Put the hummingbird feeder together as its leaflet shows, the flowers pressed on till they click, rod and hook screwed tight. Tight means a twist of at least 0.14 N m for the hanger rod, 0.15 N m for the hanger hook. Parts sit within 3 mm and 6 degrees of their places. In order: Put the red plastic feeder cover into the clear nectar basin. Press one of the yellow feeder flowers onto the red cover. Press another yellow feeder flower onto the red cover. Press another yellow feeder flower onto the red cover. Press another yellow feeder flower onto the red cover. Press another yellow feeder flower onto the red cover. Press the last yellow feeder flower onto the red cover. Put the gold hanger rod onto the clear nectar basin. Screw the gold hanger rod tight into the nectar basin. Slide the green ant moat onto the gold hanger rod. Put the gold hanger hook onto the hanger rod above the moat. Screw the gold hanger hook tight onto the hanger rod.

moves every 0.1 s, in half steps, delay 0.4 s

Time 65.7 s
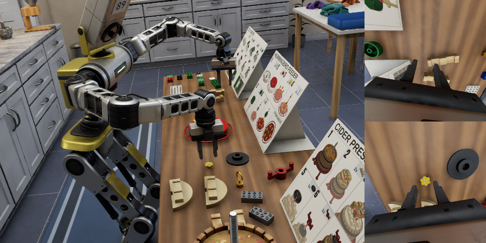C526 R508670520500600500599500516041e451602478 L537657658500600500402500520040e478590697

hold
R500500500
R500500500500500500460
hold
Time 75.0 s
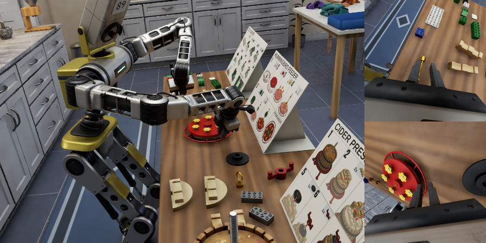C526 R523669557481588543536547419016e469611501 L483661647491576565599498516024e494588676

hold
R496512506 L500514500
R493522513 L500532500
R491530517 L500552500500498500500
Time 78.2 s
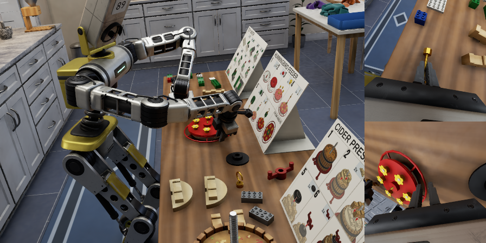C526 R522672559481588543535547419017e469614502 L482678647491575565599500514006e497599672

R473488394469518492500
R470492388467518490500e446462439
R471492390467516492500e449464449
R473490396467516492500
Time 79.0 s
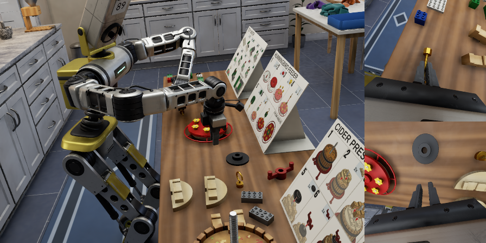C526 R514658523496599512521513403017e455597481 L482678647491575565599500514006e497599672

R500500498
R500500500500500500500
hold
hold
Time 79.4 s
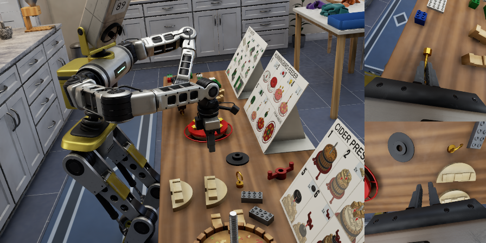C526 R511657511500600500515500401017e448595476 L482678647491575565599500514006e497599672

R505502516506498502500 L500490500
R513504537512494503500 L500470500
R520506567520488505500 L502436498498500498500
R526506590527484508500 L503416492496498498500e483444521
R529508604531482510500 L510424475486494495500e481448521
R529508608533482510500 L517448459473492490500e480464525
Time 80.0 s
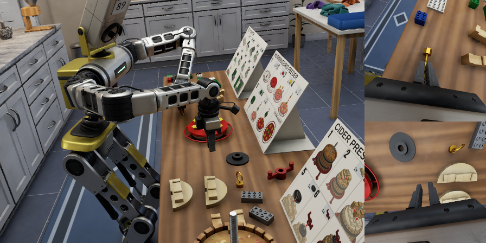C526 R511657512500600501515501401017e448595476 L482677647491576565599500514006e497599672

R531508608535482508500 L521472451467492486500
R529510604533484508500 L523486448467492486500
R522526587526486506500 L525492448465490486500
R514542565518490505500 L525496448465490486500
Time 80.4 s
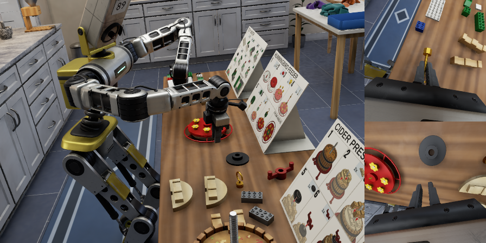C526 R517658533492597522526523406017e458599484 L483661643492581558599498516006e493589677

R505544540510496503500 L525496448465492486500
R499534520 L524496446465492486500
R497520508 L522494446465490486500
R498508502500500498500 L522494446465490486500
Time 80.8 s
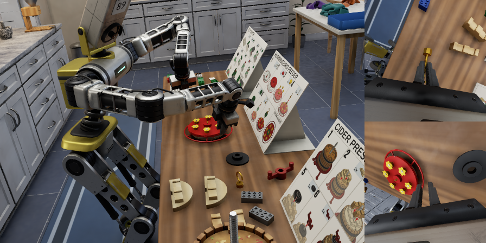C526 R522663553482590540535544417017e467606497 L488658632498594535597493524006e490587681

L525492448465492486500e489504519
L525492448465492486500e491504515
R500500500 L524492446465490484500
L524492446465490486500
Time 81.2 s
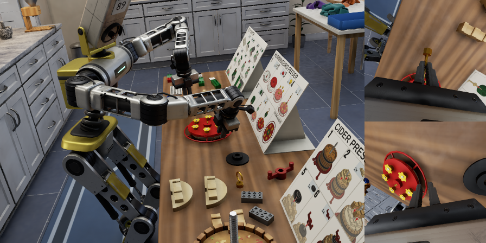C526 R522669557481588543535547419017e469611501 L493657621506599511594490533006e488588685

L525490448465492486500
L525490448465492486500
L525490448465490486500
L525488450465490486500
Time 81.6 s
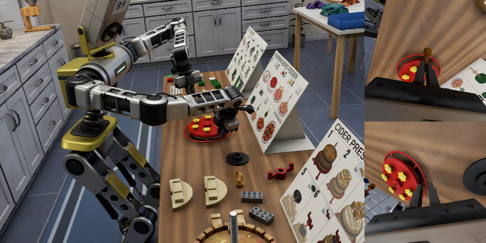C526 R522669557481588543535547419017e469611500 L499655609517597486590490542006e487589688

L525486450465492484500
L525486450463492484500
L523488450465492486500
L523490452467492486500
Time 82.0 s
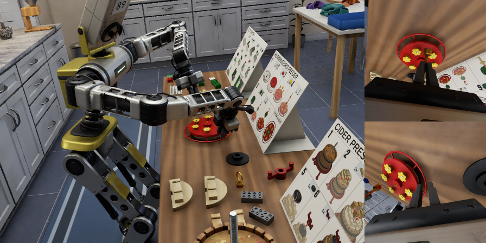C526 R522669557481588543535547419017e469611500 L504653598528589463586493550006e486593689

L518502465475494490500
L509514481486496495500
L504512494
hold
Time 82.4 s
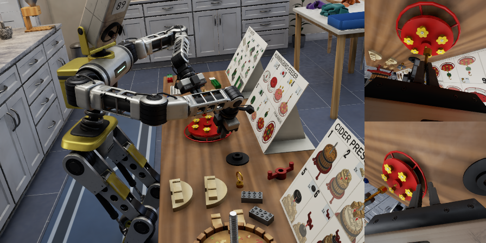C526 R522669557481588543535547419017e469611500 L509651587540573444583498556006e487599690

hold
hold
hold
L500500500
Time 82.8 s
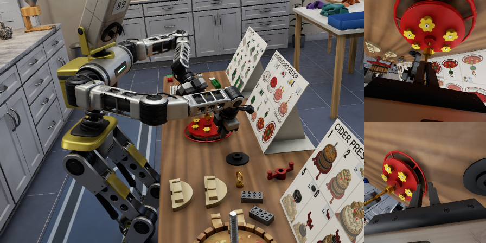C526 R522669557481588543535547419017e469611500 L511652584544566439581500558006e488605688

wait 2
L498506502
L496514504
L498514504
L500510502
L500508500
L498510500
L498508500
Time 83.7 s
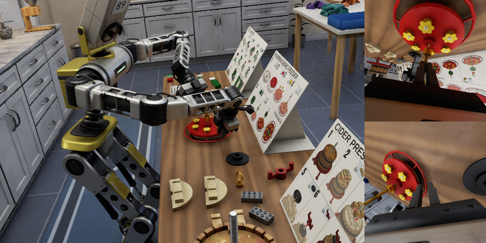C526 R522669557481588543535547419017e469611500 L511654584544566439581500558006e488606689

L500506500
hold
hold
R498512506 L500502500500500500525
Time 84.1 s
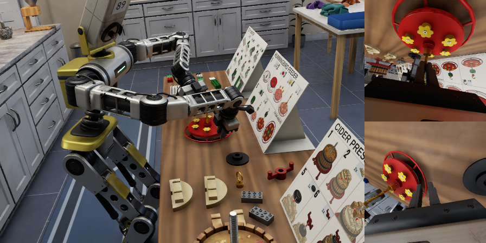C526 R522669557481588543535547419017e469611500 L511656584544566439581500558006e487607689

R497524512 Le502492498
R495532514
R493532515
R495528514 L502500500508500505500
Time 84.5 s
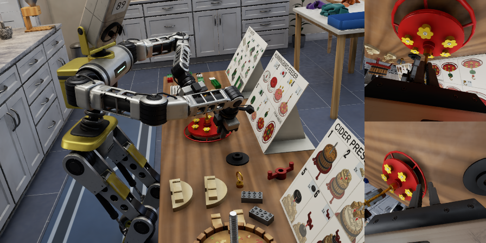C526 R522669557482588543535547419017e469611500 L511657584544566439581500558006e487607689

R495522512 L502496498517500513500
R496512506 L502492496523500516500
R498506502 L500492498527500518500
L500490500529500520500
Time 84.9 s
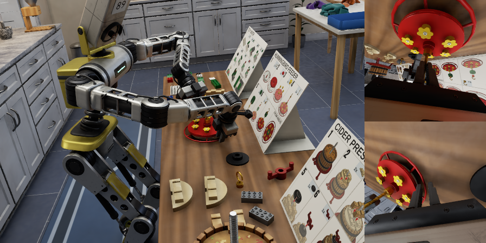C526 R521675560482588543535547419017e469614502 L511657584543567439581500558021e488606689

R500500500500500500484 L502488500530500522500
L500488500530500522500
L500488500529500520500
L500488500529500520500
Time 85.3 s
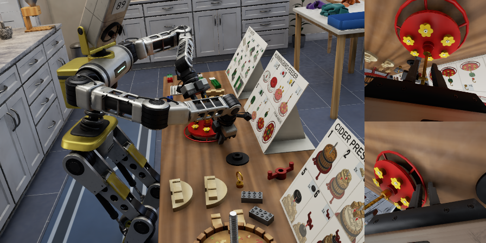C526 R521678562481588543535547419017e469616503 L511655584534581452581500558031e492598682

L500488500530500522500
L498488500530500522500
L498486500529500520500
L498486500525500518500
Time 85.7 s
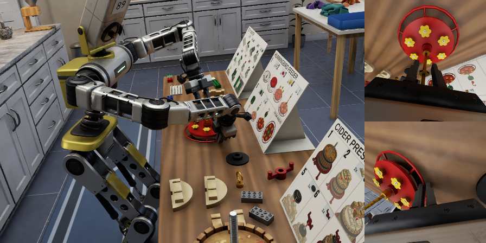C526 R521678562481588543535547419007e469616503 L511653584521594472581500558031e496590672

L500490500521500515500
L500494500
L500498500504500502500
hold
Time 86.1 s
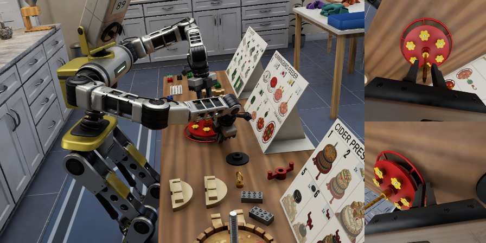C526 R521678562481588543535547419006e469616503 L511650584505600493581500558031e499586660

hold
L500500500500470500500
L500500500500438500500
L502500500500416500500e496484496
L502500500500404500500
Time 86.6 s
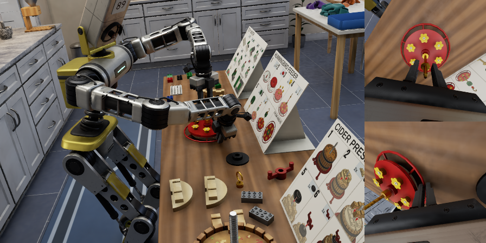C526 R521678562481588543535547419006e469616503 L511649584500600500581500558031e500585655

L500500500500400500500
L500500500500398500500
L500500498500398500500
L500500500500398500500e496484496
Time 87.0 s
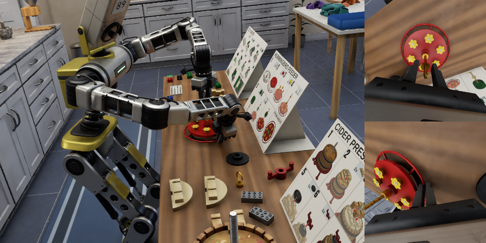C526 R521678562481588543535547419006e469616503 L511649584500600500554500584031e499584654

L500500500500398500500
L500500500500398500500
L500500500500398500500e494480494
L500500500500398500500
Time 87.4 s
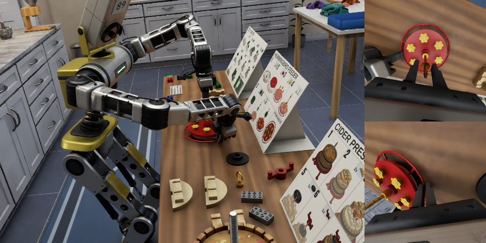C526 R521678562481588543535547419006e469616503 L511649584500600500482500598031e499581654

L500500500500398500500
L500500500500398500500
L500500500500398498500e491478493
L500500500500398500500
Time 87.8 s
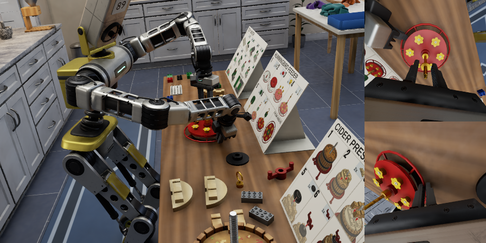C526 R521678562481588543535547419006e469616503 L511649584500600500419500559031e498578653

L500500500500398500500
L500500500500398500500
L500500500500398500500e489474487
L500498500500400500500
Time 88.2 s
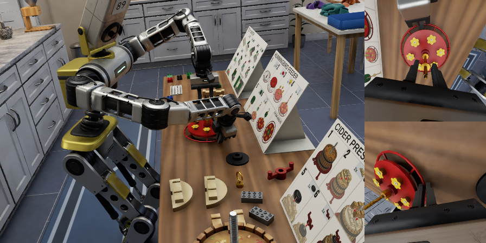C526 R521678562481588543535547419006e469616503 L511649584500600500401500488031e496574652

L500498500500410500500
L500500500500426500500
L500500500500458500500
L500500500500486500500
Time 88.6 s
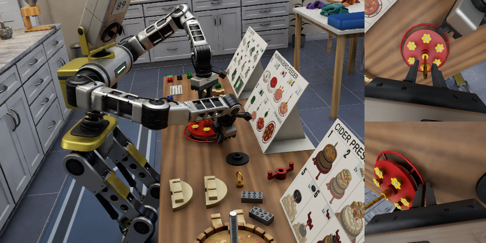C526 R521678562481588543535547419006e469616503 L511649584500600500436500423031e494569650

hold
L500500500500500500468
hold
hold
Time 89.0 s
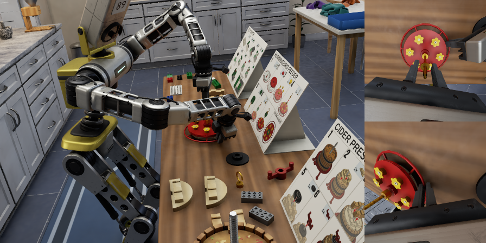C526 R521678562481588543535547419006e469616503 L511649584500600500483500401031e493566648

hold
L500500500500506500500
L500500500500532500500
L500500500500562500500
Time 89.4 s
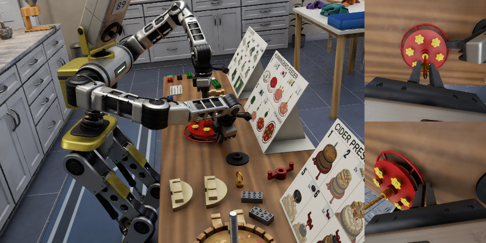C526 R521678562481588543535547419006e469616503 L511649584500600500484500401020e493566648

L500500500500584500500
L500500500500598500500e509518507
L500500500500604500500
L500500500500606500500
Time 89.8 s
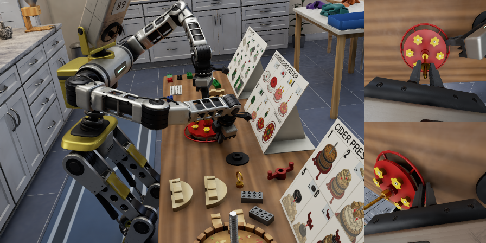C526 R521678562481588543535547419006e469616503 L511649584500600500469500405020e493567648

L500500500500606500500
L500500500500606500500
L500500500500606500500e506518506
L502500500500606500500
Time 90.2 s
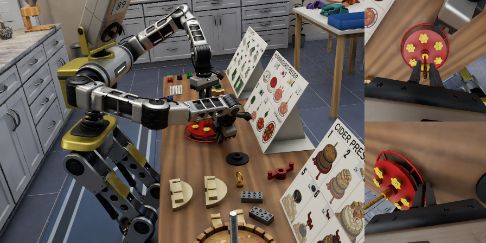C526 R521678562481588543535547419006e469616503 L511649584500600500414500449020e495571650

L502500500500606500500
R500500500 L500500500500606500500e504514506
L500500500498606500500
L500500500500606500500
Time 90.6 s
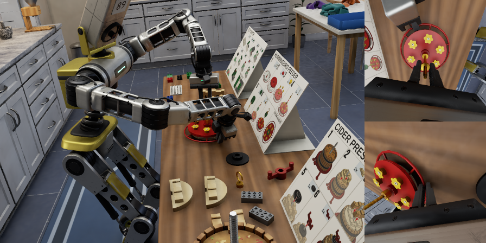C526 R521678562481588543535547419006e469616503 L511649584500600500403500525020e497576652

L500500500500606500500e504514504
L500500500500606500500
L500500498500606500500
L500500498500606500500
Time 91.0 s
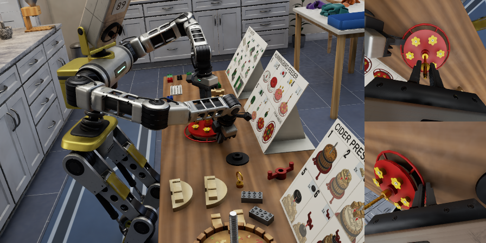C526 R521678562482588543535547419006e469616503 L511649584500600500449500586020e498579653

L500500498500606500500e502510502
L500500500500604500500
L500502500500592500500
L500502498500576500500
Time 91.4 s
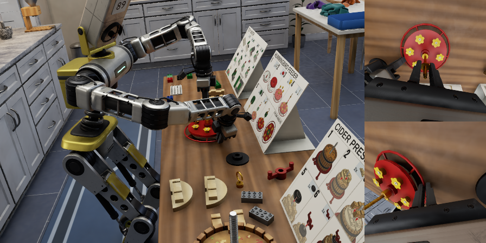C526 R521678562482588543535547419007e469616503 L511649584500600500524500597020e499583654

L500500498500546500500
L500500498500518500500
hold
hold
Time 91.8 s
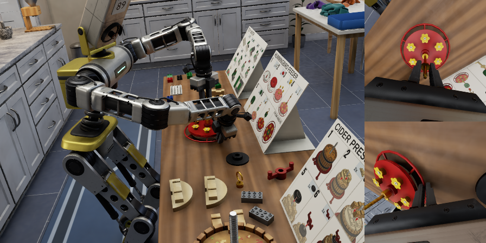C526 R521678562482588543535547419007e469616503 L511649584500600500582500558020e500585655

L500502498498500500515
L500502498498500500510
hold
hold
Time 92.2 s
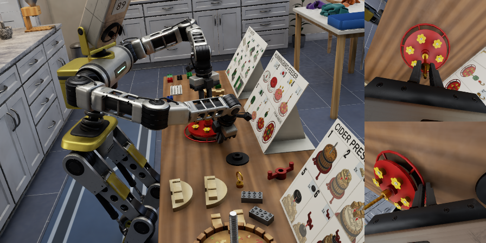C526 R521678562482588543535547419007e469616503 L511649584500600500589500545020e500586655

L500500502500494500500
L500500502500468500500e498488498
L500500500500440500500
L500498500500418500500
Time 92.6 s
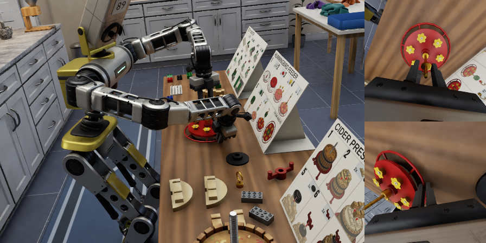C526 R521678562481588543535547419007e469616503 L511649584500600500589500545030e500587655

L500500500500404500500
L500500500500398500500
L500500500500396500500e496484496
L500500500500396500500
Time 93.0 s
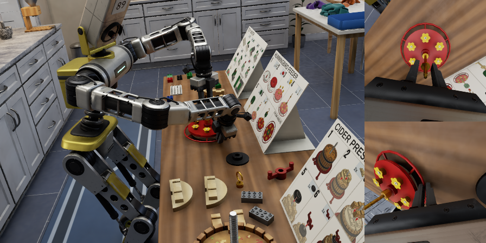C526 R521678562481588543535547419007e469616503 L511649584500600500572500570030e500585655

L500498500500396500500
L500500500500398500500e496484496
L500500500500398500500
L500500500498396500500
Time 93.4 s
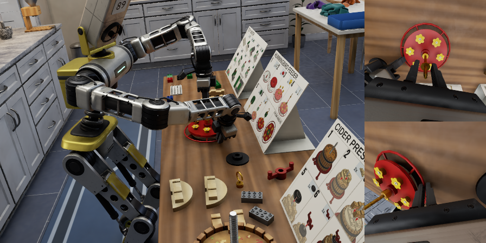C526 R521678562481588543535547419006e469616503 L511649584500600500505500600030e499583654

L500500500498396500500e494482496
L500500500500398500500
L500498500500398500500
L500500500500396500500
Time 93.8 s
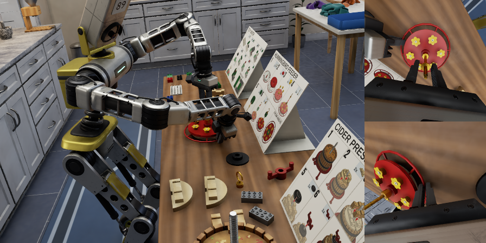C526 R521678562481588543535547419006e469616503 L511649584500600500435500576030e498579653

L500500500500396500500e491478493
L500500500500398500500
L500500500500398500500
L500500500500396500500
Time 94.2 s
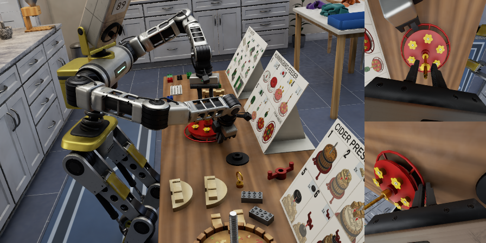C526 R521678562481588543535547419006e469616503 L511649584500600500402500519030e497576652

L500500500500396500500e489474489
L500500500500398500500
L500500500500398500500
L500500500500396500500
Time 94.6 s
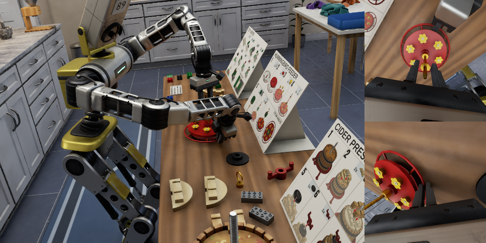C526 R521678562481588543535547419006e469616503 L511649584500600500421500438030e495572651

L500498500500396500500
L498500500500398500500
L500500500500398500500e491484489
L500500500500398500500e496492494
